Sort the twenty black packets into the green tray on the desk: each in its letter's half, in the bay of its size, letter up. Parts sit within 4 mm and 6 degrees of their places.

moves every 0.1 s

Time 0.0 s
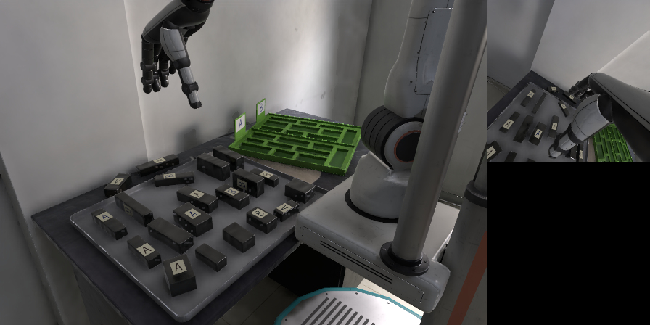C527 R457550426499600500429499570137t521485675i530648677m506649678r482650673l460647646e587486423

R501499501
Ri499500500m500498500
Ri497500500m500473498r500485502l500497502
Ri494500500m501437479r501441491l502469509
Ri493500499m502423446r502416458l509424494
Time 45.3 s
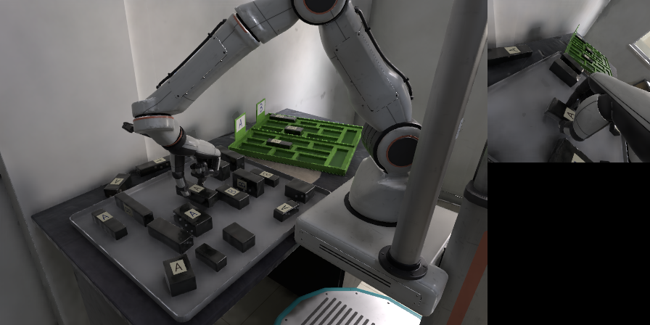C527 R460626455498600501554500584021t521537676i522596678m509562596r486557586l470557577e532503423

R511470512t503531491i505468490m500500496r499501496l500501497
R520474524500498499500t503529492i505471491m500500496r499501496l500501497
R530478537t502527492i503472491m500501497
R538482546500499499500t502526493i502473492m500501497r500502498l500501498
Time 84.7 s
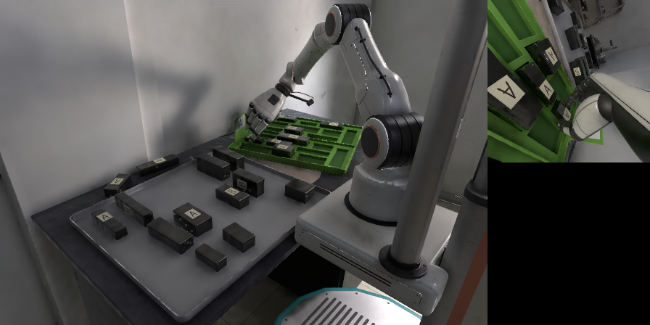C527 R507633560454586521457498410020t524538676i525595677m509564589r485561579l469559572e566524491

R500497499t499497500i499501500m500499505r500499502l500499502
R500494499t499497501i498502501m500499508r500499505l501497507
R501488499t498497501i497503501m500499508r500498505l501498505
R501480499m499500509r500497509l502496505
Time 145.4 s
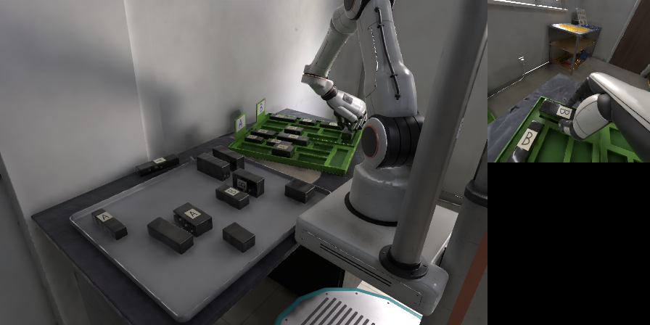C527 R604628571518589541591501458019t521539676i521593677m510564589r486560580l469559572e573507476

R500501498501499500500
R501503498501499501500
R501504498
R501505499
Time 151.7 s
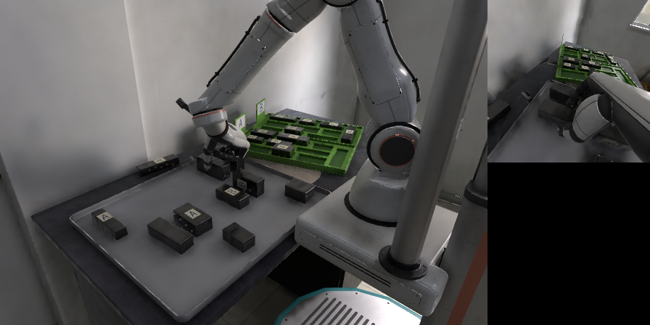C527 R473627495470592525566501575032t521529677i521604678m509562606r486557594l470555584e545497432

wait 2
Rt500507500i500493500
Rt500513500i500488500
Rt501510498i501490498m500500499r500500499l500500499
Rt500501500i500497500m499500500r501500500l501500500
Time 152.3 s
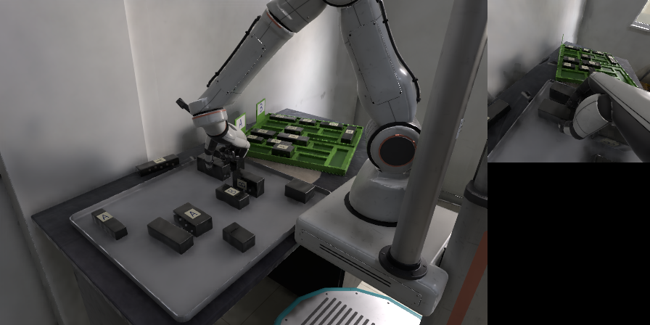C527 R473627495470592525566501575020t521538677i522596678m509562605r486557594l470555584e545497432

Rt501510497i501489497m500500499r500500499l500500499
Rt502525493i503475493m500500496r500500496l501501497
Rt503538487i505463486m500500495
Rt504538487i506462486m500500495r500500496l501501496
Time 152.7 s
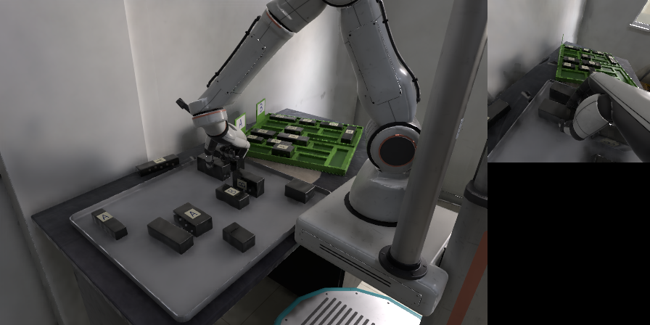C527 R473627495470592525566501575018t521539676i521594678m509562601r486557590l470556581e545497432

R501497500499500500500m500500495r500500496l501501496
R501493500499499499500m500500496r500500496
R501485500498496497500t504537487m500500496r500501496l500501497
R502477500495492494500t504536488i506464487m500500496r500501496l500501497
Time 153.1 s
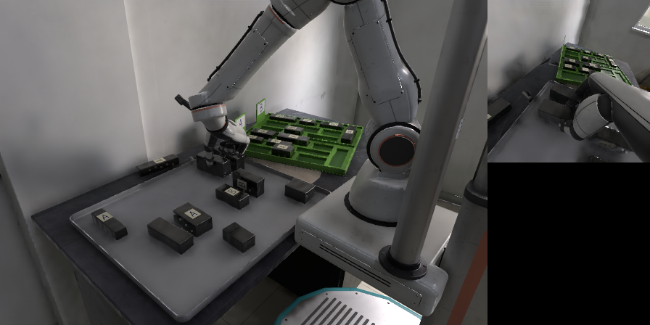C527 R473623494473594521562500578017t521539676i522593678m509562596r486557585l470557577e547496432

R505469497492487490500t503535488i505465487m500500496r500501496l500501497
R508466492491483486500i504466487m500500496r500501496l500501497
R512466486491481483500t504534489m500501496l500501497
R515467482491480482500t505532490i505468489r499502498
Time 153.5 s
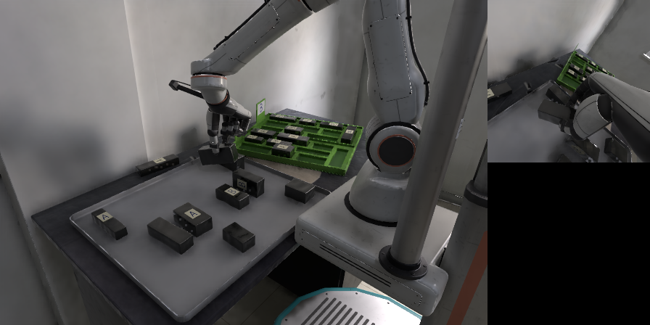C527 R478609489491600504540500591018t520539676i522593678m509563590r486558581l469559573e558492429

R516467479492479481500t504531490i504469489m500502498r499502498l500501499
R517469478494479480500t504530491i504470490
R517470476495479479500t504529491i505471490r500502499
R517470475497479479500
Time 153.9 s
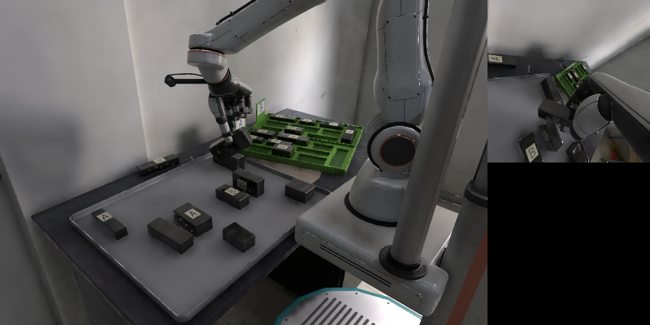C527 R487596479521598498510500599019t522539676i522593678m509564589r486561580l469560572e566490426

R518475475499479479500t503528492i505472491
R519484474500479479500t503530491i505471490
R520497472501479478500t503532490i505469489
R521510471503480479500
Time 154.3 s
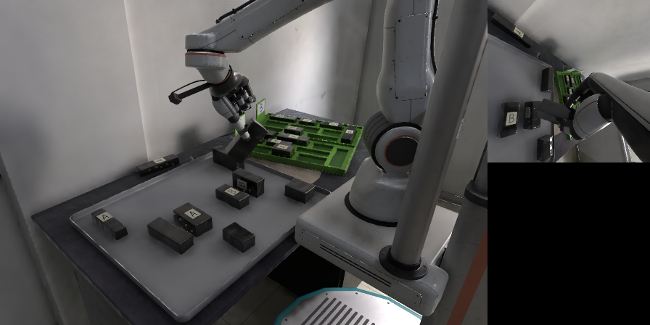C527 R496591468548587511479499598019t522539676i523593678m509564589r486561580l469560572e571489423

R523520470505480479500t503533489i503468488
R524525468507479479500t503534489i503467488
R524527469508480481500
R525528469509480482500t503533489
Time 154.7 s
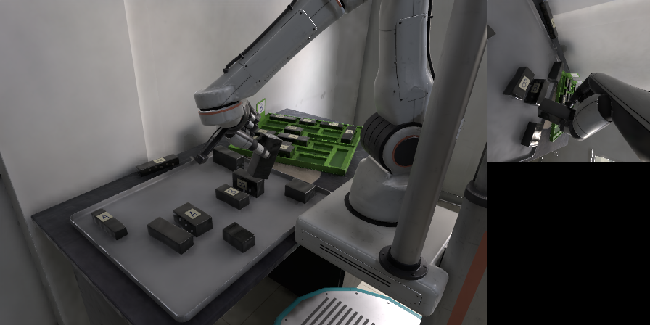C527 R507600456564567539449499586019t522539676i521593678m509564589r486561580l469560572e567489420

R522530473510480483500t503532490i505469489
R517531479511481484500
R513532486510484486500t502531491i505470490
R508532493508488490500
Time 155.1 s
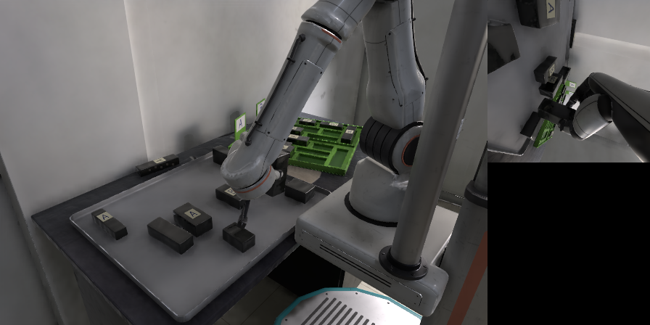C527 R513611449562545564429499570019t522539676i521593678m509564589r486561580l469560572e553493410

R504527498505492494500
R502518500502496498500t502530491i505471490
R501509500t502528491i505472491
Ri505473491
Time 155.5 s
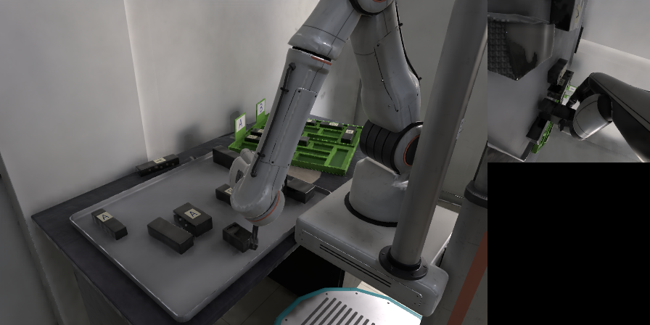C527 R514620449559538571423499564019t522539676i522593678m509564589r486561580l469560572e544498404

R500500500499500500500t502527492
Rt502530491i504470490
Rt502533489i504468488
Rt503533489
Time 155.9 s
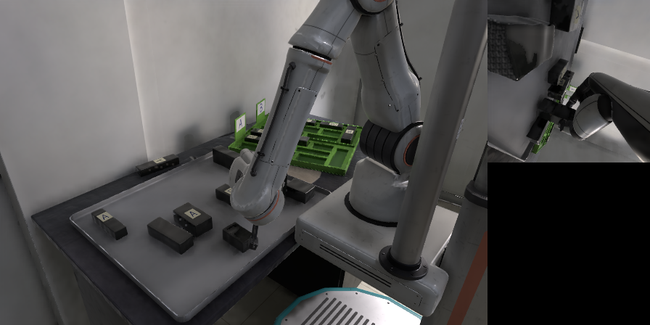C527 R514619449559538571423499564019t522539676i521593678m509564589r486561580l469560572e545498404

R501500501i505468489
R501502501t502532490i505469489
R501504501
R500505500
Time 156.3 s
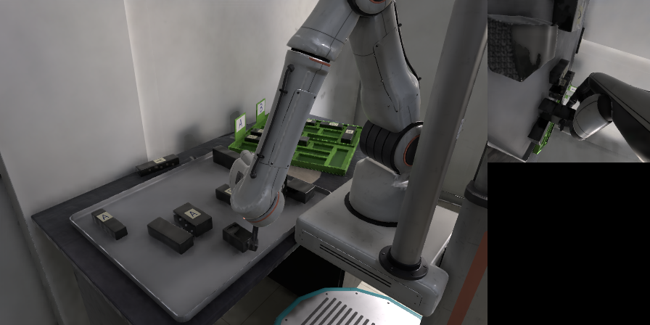C527 R514621449559538571423500564019t522539676i521593678m509564589r486561580l469560572e544499404

R500505500501500500500t502530491i505470490
hold
hold
Rt503529491i505471490
hold
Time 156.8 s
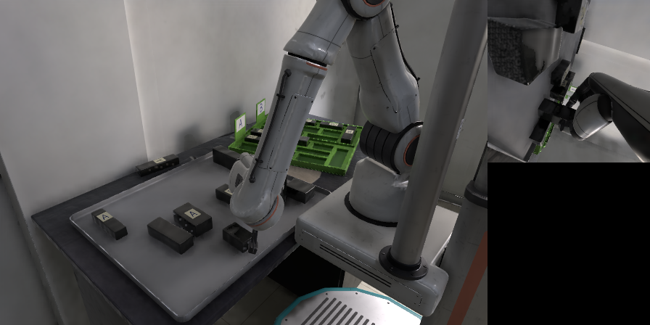C527 R514622449559538571423499564019t521539676i521593678m509564589r486561580l469560572e542500403

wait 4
Rt501516496i502484496
R500499500t500502500i500498500
Rt500499500i500501500
R500499499t500499500i500501500
Rt500499500i500502500
R499499499t500498500i500502500
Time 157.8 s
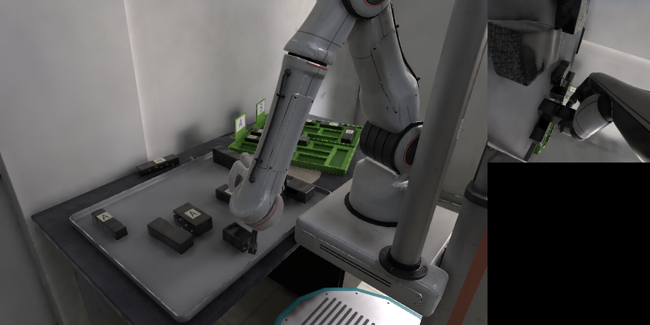C527 R514622448559538571423499564023t521536677i521596678m509564589r486561580l469560572e542500403

R498498498500501500500t500492500i500508500m500500503r500499502l500499502
R495496496500503500500i500507500m500498510r500499505l501497507
R491494494499508500500t500496500i500505500m500497511r500498505l500498505
R485491493499513500500i500501500m500498511r500497509l501498508
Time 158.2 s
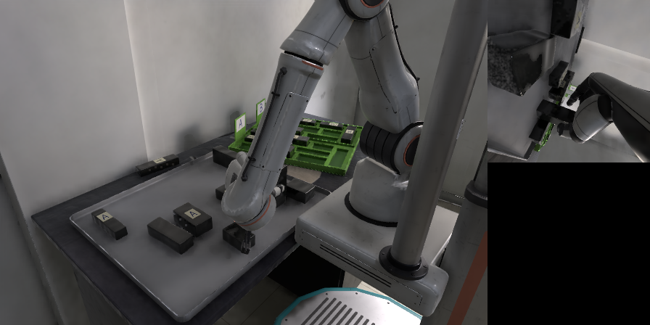C527 R511620446563538568427499568033t521529677i521603678m509562598r486560584l469557577e541500403

R479488496499519500500m500500507r500499505
R475486500500524500500m500500503r499501505l501499505
R473485507500527501500m499501502r500500503
R474486513500528501500r500499504l501500502
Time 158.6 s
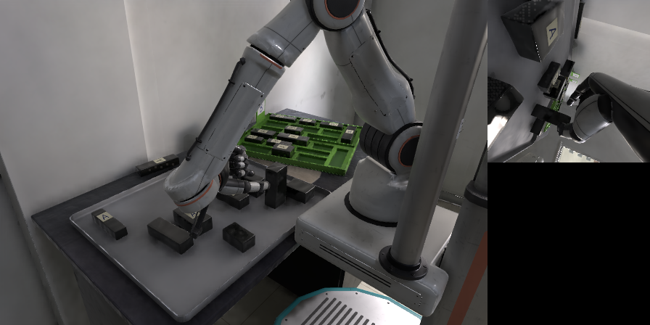C527 R502614445581540542454499589032t521530677i521604678m509561604r486559591l469556583e531505408

R479489517500529501500r500499502l501499501
R485493519500530501500m500500501r500499502
R495498522500529500500
R504504525500529500500
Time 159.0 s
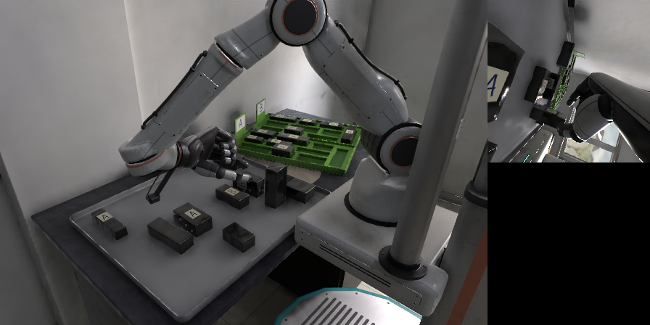C527 R496611450591542503496500600032t521530677i521604678m509562605r486557594l470555585e520513419

R513509527500529501500
R518512527501529501500
R521513526501528501500
R521513522501526500500
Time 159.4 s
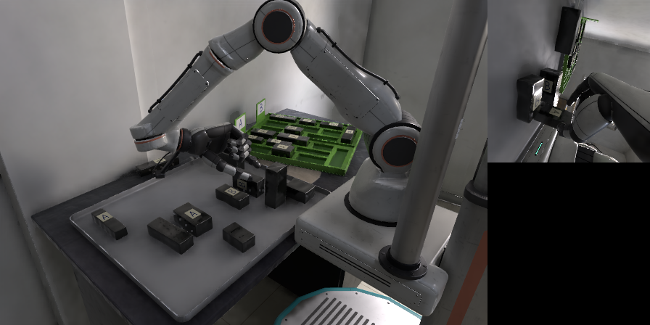C527 R502616460583543465539500592032t521530677i521604678m509562605r486557594l470555584e516518435

R520511517501523501500
R517509511501518501500
R512506504500511500500
R508504501500506500500
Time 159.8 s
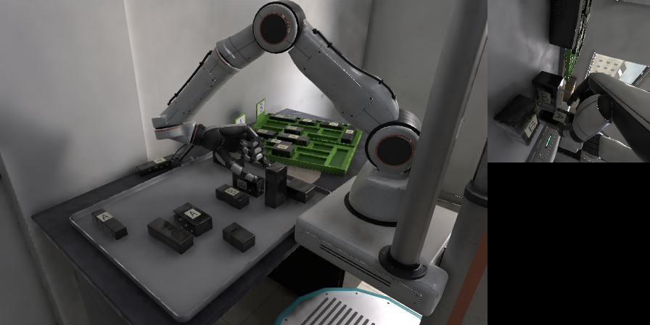C527 R508621464569544443564500577032t521530677i521604678m509562605r486557594l470555584e517520446

R504501499
hold
hold
hold
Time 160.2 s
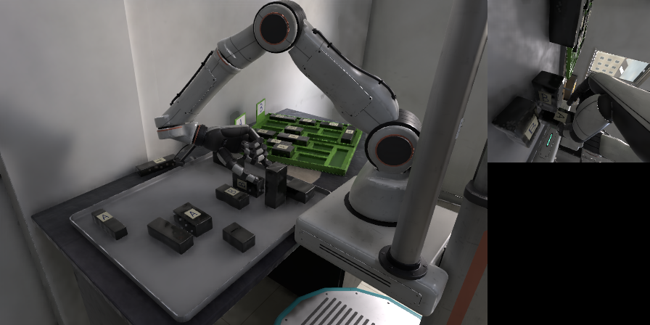C527 R509621463568544442565500576032t521530677i521604678m509562605r486557594l470555584e517520447

R503500498501499500500t500495500i500504500
R504501496501498501500t500491500i500508500
R505502495
R506503495
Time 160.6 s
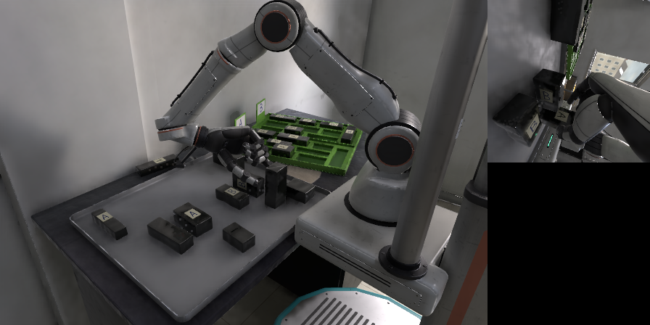C527 R510622462569545443563500577043t521522677i521611678m509562605r486557594l470555584e518519445

R510505493500500500500
R513506490
R511505491
R508503494
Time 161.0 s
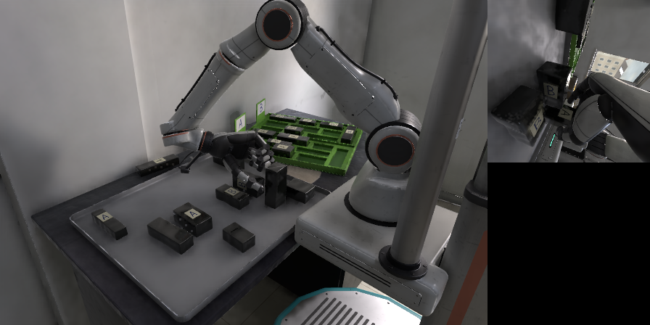C527 R513624459569545443563500577045t521521677i521612678m509562605r486557594l470555584e519518444

hold
hold
R501499500
hold
hold
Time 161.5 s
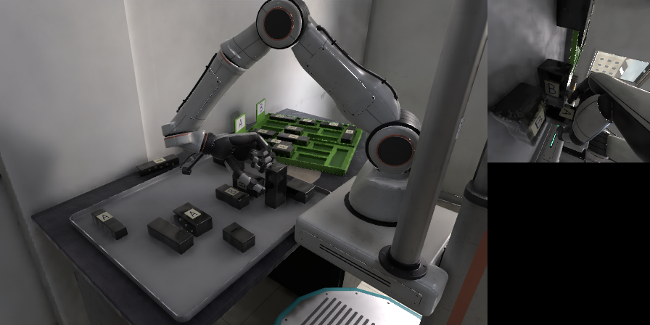C527 R515625458569545443563499577045t521521677i521612678m509562605r486557594l470555584e519518444

hold
Rt501508500i500494500
Ri500488500
Rt500507500
Rt500505500
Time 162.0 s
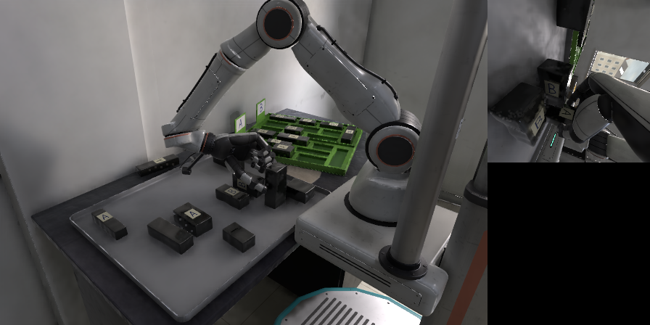C527 R515625458569545443563499577033t521528677i521603679m509562605r486557594l470555584e519518444

Rt500506499i500493499r500500499
Rt501520496i502479495m500500497r500501497l500501497
Rt503533491i505466490m500500495r500500496l501500496
Rt503534491i505465489r500500496l501501496
R501497500m500500495r500500496l501501496
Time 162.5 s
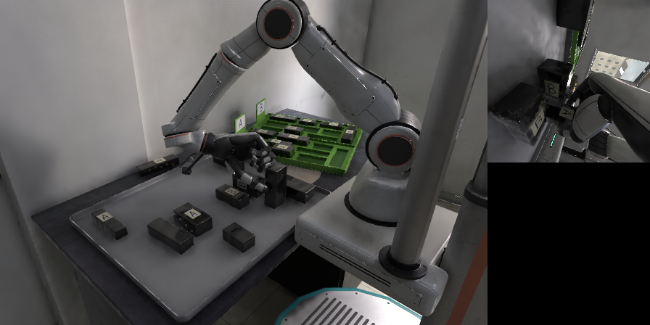C527 R515625458569545443563499577030t522531676i522601678m509562600r486557589l470556580e519518444

R501494500t503532492i504466490m500500496r500500496l501501496
R501485500501500502500t502530492i503468491m500500496r500501496
R501475499503499504500t502529493i503470492m500500496r500501496l500501497
R502468500507498508500t501526494i503473493m500500496r500501496l500501497
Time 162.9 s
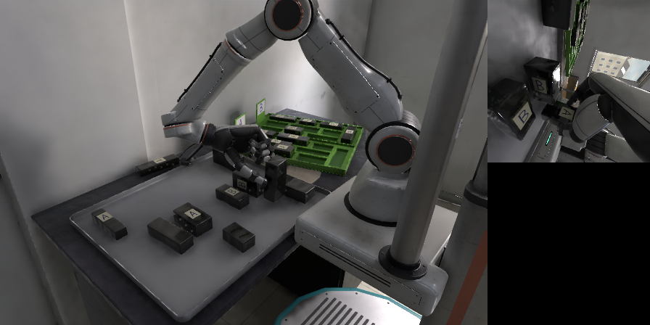C527 R514618458568550446563500578030t522530677i521601678m509562595r486558584l470557576e523513442

R502463503510497513500t501524495i504475494m500500496r499501496l500501497
R502466513512496516500t501523495i504476494m500501496r499501497l500501497
R500471526514496517500t500521496i503477495r499502498
R499479541514496518500i503478495m500502498r500502498l500501499
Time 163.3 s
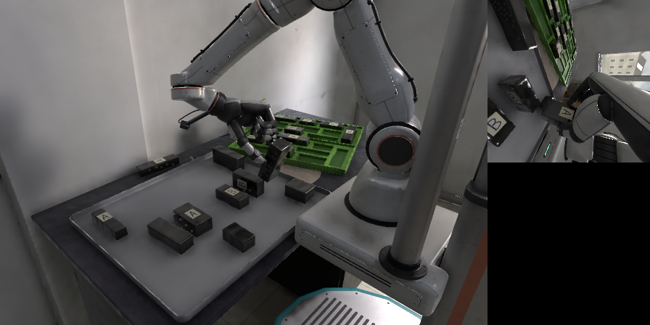C527 R514606467554574461559500581031t522530677i521601678m509563590r486559581l469559573e542499435

R498485554514496519500m500501498l500501499
R498489561514496519500r500502499
R497492563514496519500t501521496
R498496562514496520500
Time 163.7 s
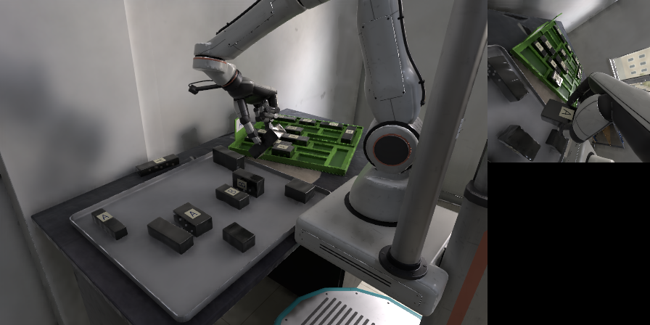C527 R511603494531593479554500584031t521530677i522601678m509564589r486561580l469559572e556493435

R498501563514495521500
R498506562514495521500
R499511562514496521500
R499514560514496521500
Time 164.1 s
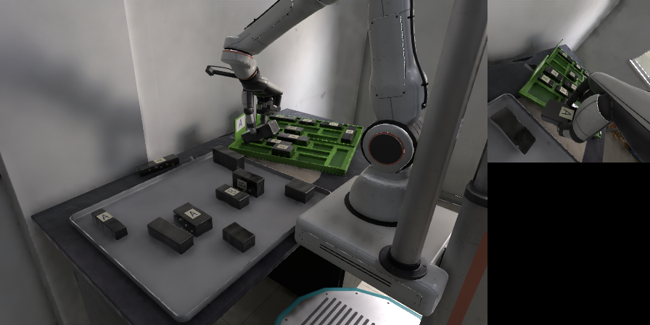C527 R508607522502600497549501587031t521530677i522601678m509564589r486561580l469559572e564491435

R499516559514496522500
R500517549514497521500
R502520533512498518500
R502521520510498516500
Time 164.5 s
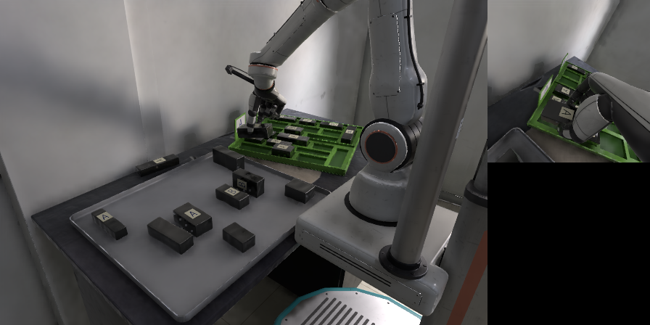C527 R506614541474596512544500590031t521530677i522601678m509564589r486561580l469559572e566491439

R503522511508498513500
R503521503506499510500
R502520499505499508500t503521495
R501517498
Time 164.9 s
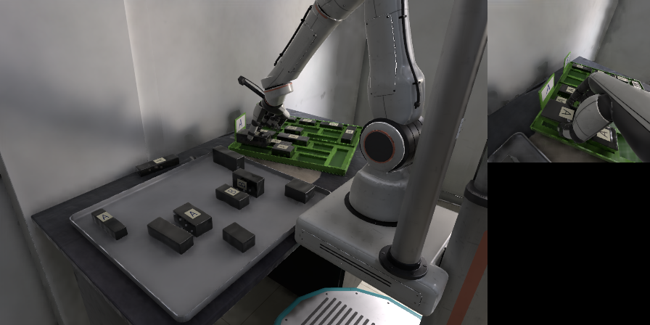C527 R506623543460590518541500591031t521530677i522601678m509564589r486561580l469559572e565492443

R501512498502500502500
R500505499t502523495i502477494
Rt502525495i502474494
Rt502526494i503473493
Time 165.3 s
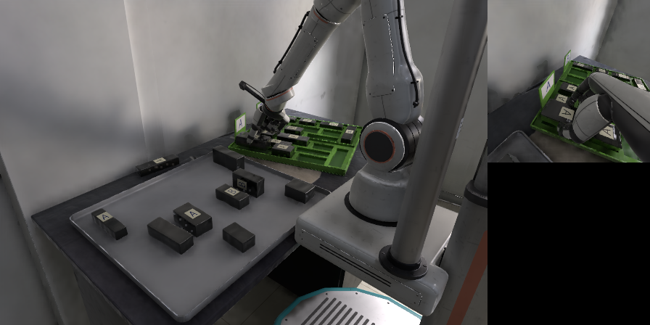C527 R506625543460589519542499591031t522530676i520601678m509564589r486561580l469559572e564493445

R501499500
Rt502524495i504475494
Rt502523495i504477494
Rt501522496i503478495
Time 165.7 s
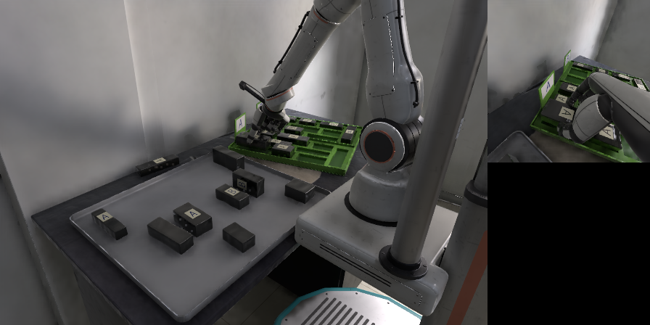C527 R506625543460589519542499591031t522530676i521601678m509564589r486561580l469559572e564493445

R501501500500499500500t502521496
R502503501t502523495
R502504501t502522495
R501504500500500500500
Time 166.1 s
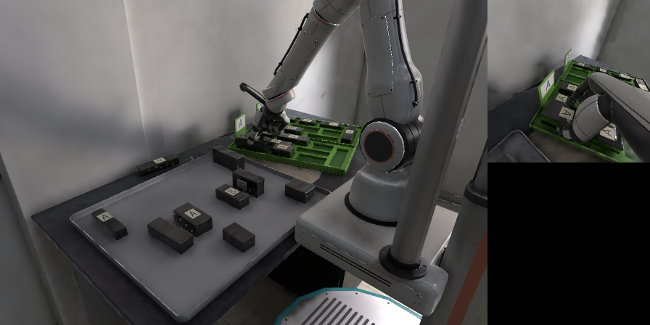C527 R506627544460590519541500591031t522530677i521601678m509564589r486561580l469559572e563493446

R501505500
R501505500
R500505500
R500504499
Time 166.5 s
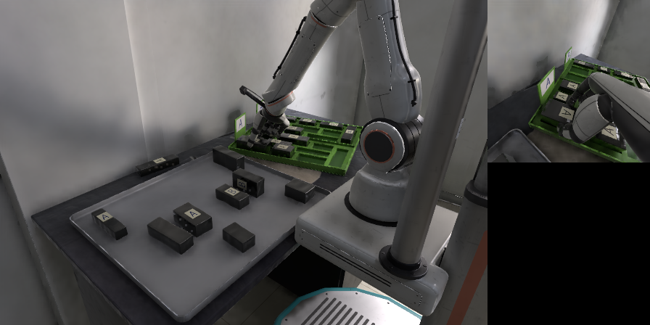C527 R506630544460590518541500591032t522530676i521601678m509564589r486561580l469559572e562494448

R501503499
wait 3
Rt501523495
hold
hold
R500499499
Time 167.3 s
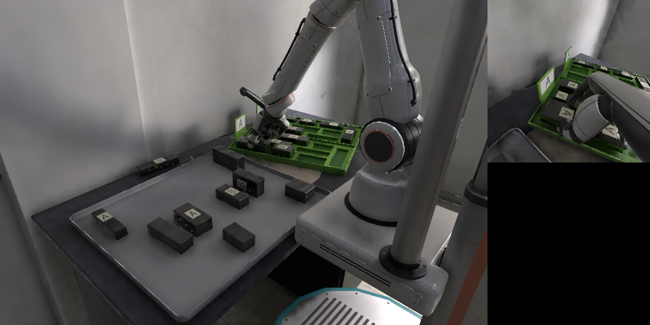C527 R506631544460590519541500591031t522530676i521601678m509564589r486561580l469559572e561495448

hold
hold
R500499498t501520496i503480495
R500499497t500509499i501491499
Rt500499500i500501500
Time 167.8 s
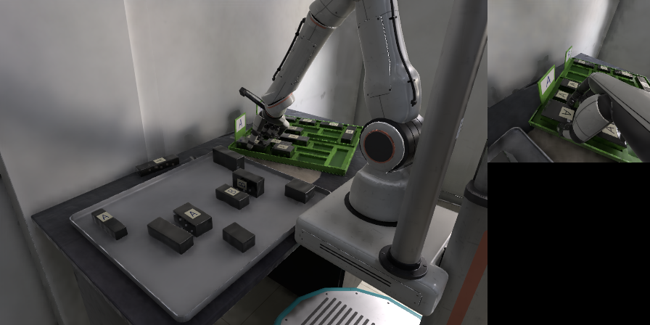C527 R506631543460590519541500591032t521529677i521601678m509564589r486561580l469559572e561495448

R500498499
R500494500t500499500i500502500
R500489499500502500500t500498500i500501500
R496480493500505501500t500496500i500503500
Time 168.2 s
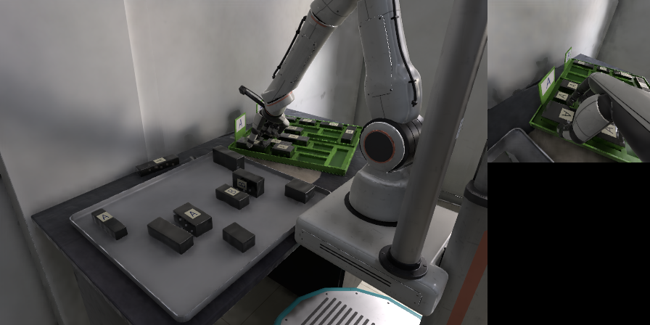C527 R506628543460590519542500591035t521527677i521603678m509564589r486561580l469559572e562494447

R490472485501507501500i500505500m500499507r500497504l501498505
R480469472501509501500t501499500i501504500m500499508r500496506l500498504
R472472461500511502500m500501510r500497509l501497508
R466481453500511502500t500501500m500500509r500499505l500499505
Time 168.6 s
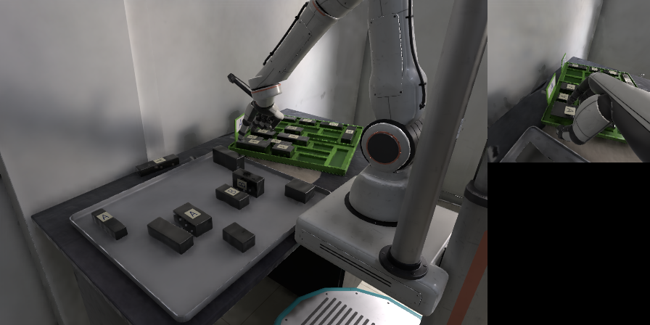C527 R498616532460588526554499584040t522525677i521608678m509563597r486557586l469557577e565491436

R464492451501511502500m500499507r500500503l500500505
R468505456501510502500m500499505r500500503l500500502
R475513465500508502500l501500502
R485514478499505501500r500500503l501500502
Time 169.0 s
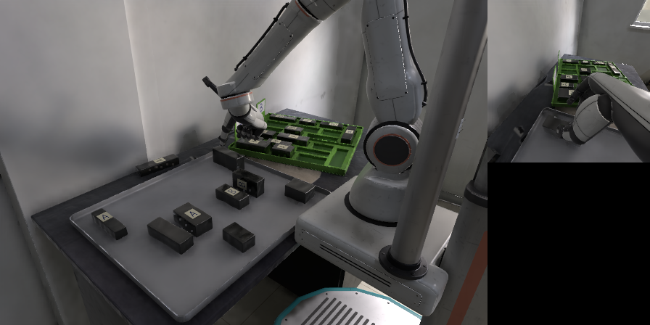C527 R484616514463586535567499574039t521525677i522608678m509562605r486557591l469556582e557492433

R493510490499503501500m500500501r500500503l501500502
R499506497
Rl500499501
Rl500499501
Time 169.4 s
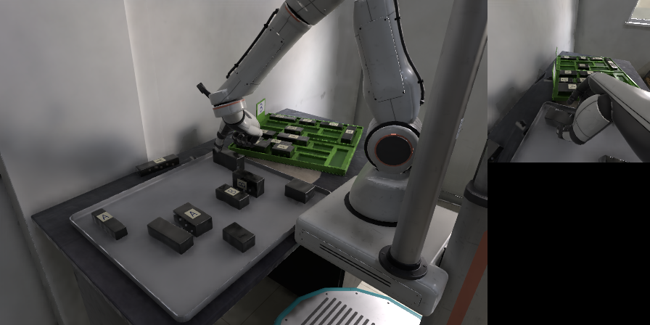C527 R482619511463586536569500572039t521525677i522608678m509562605r486557593l470556584e553493434

hold
Rt500504500i500496500
R500501501t500505499i500495499
R500503501499501500500t501517497i501483497m500500497r500501497l501501497
